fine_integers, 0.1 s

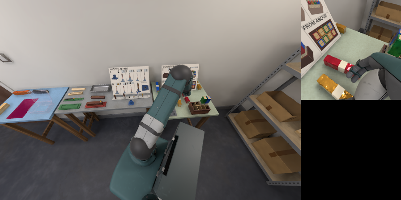R -7 -640 127, 48 -22 -85, -78 -55 -30, 47, tips 15 16 124, 24 78 125, 7 78 125. Base. Head -64 50. Camera -24 104 855, 28 -58 -77, -90 -44 0
-738,-63999,12696,-25820,14681,-8453,4711,1475,1579,12421,2361,7789,12507,687,7791,12479,0,0,0,-11170,8744

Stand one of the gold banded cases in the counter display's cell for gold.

-821,-64053,12685,-25800,14661,-8492,4763,1495,1495,12427,2358,7832,12501,684,7796,12475,2695,-53,-374,-11168,8744
